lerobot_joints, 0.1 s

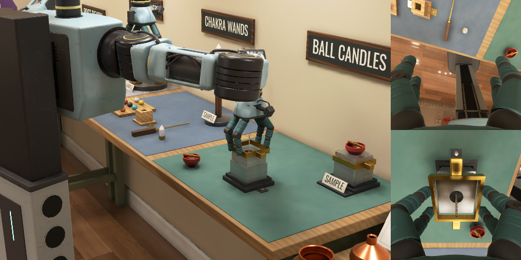R joints 97 91 -105 130 -96 84 54, 347 -345 107, 0 0 -100, -97 26 0, 70, tips 18 -42 131, 19 44 131, -19 44 131, -19 -42 131. L joints 112 40 -87 113 -67 99 -15, 385 109 295, 0 0 -100, 0 -100 0, 112, tips 19 66 131, 19 -66 131, -19 -66 131, -19 66 131. Torso joints 704. Camera -776 -1222 643, 68 65 -33, 69 -73 -1
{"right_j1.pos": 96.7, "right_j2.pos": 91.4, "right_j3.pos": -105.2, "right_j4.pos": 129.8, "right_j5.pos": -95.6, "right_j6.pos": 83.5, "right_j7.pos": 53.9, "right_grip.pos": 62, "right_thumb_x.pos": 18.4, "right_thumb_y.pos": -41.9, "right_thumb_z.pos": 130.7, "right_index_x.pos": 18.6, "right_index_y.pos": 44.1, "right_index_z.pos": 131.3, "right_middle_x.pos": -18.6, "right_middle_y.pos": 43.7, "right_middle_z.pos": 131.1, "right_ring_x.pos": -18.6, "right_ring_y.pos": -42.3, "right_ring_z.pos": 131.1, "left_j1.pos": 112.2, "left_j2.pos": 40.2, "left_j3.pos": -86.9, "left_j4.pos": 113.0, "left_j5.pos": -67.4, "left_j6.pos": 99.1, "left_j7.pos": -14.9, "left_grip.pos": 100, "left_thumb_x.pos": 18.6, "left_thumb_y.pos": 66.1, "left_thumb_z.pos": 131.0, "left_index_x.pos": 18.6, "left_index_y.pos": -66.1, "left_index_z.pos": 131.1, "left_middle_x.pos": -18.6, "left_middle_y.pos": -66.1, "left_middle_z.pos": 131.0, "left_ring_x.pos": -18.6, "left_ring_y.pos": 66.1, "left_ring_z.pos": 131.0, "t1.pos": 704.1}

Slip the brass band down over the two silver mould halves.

{"right_j1.pos": 95.8, "right_j2.pos": 91.2, "right_j3.pos": -105.8, "right_j4.pos": 129.6, "right_j5.pos": -96.6, "right_j6.pos": 82.2, "right_j7.pos": 53.9, "right_grip.pos": 49, "right_thumb_x.pos": 18.4, "right_thumb_y.pos": -32.9, "right_thumb_z.pos": 130.8, "right_index_x.pos": 18.6, "right_index_y.pos": 30.1, "right_index_z.pos": 130.3, "right_middle_x.pos": -18.6, "right_middle_y.pos": 28.7, "right_middle_z.pos": 130.1, "right_ring_x.pos": -18.6, "right_ring_y.pos": -28.3, "right_ring_z.pos": 130.1, "left_j1.pos": 112.2, "left_j2.pos": 40.2, "left_j3.pos": -86.9, "left_j4.pos": 113.0, "left_j5.pos": -67.4, "left_j6.pos": 99.1, "left_j7.pos": -14.9, "left_grip.pos": 100, "left_thumb_x.pos": 18.6, "left_thumb_y.pos": 66.1, "left_thumb_z.pos": 131.0, "left_index_x.pos": 18.6, "left_index_y.pos": -66.1, "left_index_z.pos": 131.1, "left_middle_x.pos": -18.6, "left_middle_y.pos": -66.1, "left_middle_z.pos": 131.0, "left_ring_x.pos": -18.6, "left_ring_y.pos": 66.1, "left_ring_z.pos": 131.0, "t1.pos": 704.2}
